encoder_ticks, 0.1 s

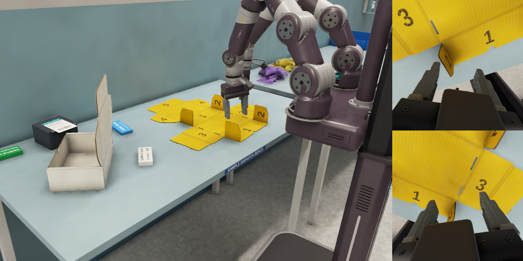R joints -9 30 20 95 8 38 -30, 453 -106 110, -5 7 -100, 55 -83 -9, 77. L joints -12 30 3 126 15 25 -35, 359 101 108, -8 -9 -99, -55 -83 12, 62. Torso joints 697. Base. Camera -254 1195 601, 54 -73 -42, -80 -60 3
1941,2388,2277,3125,2134,2478,1702,77,1910,2391,2082,3486,2215,2330,1649,62,697,0,0,2048

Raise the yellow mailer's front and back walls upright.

1944,2447,2251,3040,2085,2507,1549,85,1903,2378,2092,3493,2159,2312,1520,79,697,0,0,2048
